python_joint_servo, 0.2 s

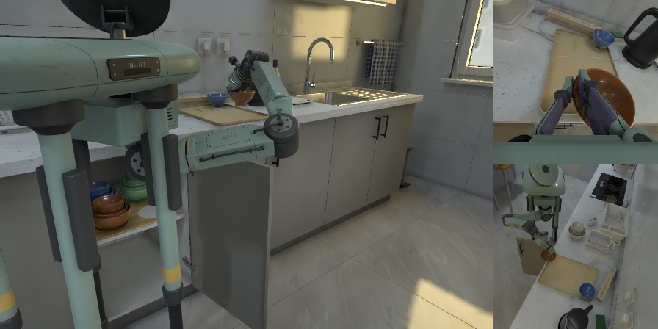R joints 68 97 -59 105 -63 59 -27, 767 37 967, 52 69 -51, 85 -46 25, 8. Torso joints 434. Base. Camera -461 -596 1150, 86 38 -34, 41 -91 2
arm.servo_j([1.191, 1.695, -1.025, 1.828, -1.103, 1.035, -0.476])
arm.gripper.move(0.008)
torso.move(0.434)
base.move(0.000, 0.000, 0.000)

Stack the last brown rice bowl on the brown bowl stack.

arm.servo_j([1.294, 1.621, -0.970, 1.884, -1.033, 1.122, -0.562])
arm.gripper.move(0.000)
